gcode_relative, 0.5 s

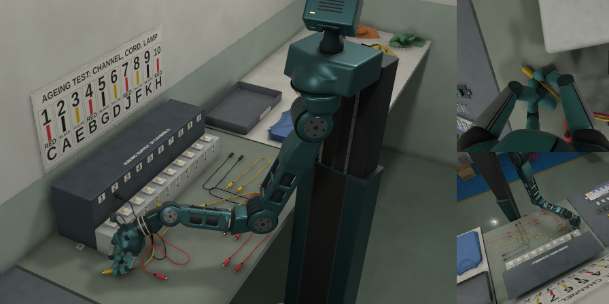R 490 -363 797, 42 -25 -87, -74 46 -49, 17, tips 0 29 107, 9 5 151, -9 5 151. Base. Camera 1235 698 2009, -64 -55 -53, -66 75 3

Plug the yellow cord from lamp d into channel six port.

G91 G1 X0.0 Y0.0 Z0.0 A0.0 B0.0 C0.0 S0.7
M100 (thumb) 0.0 -0.1 -1.9
M100 (index) 3.3 3.2 2.9
M100 (middle) -3.5 3.2 3.0
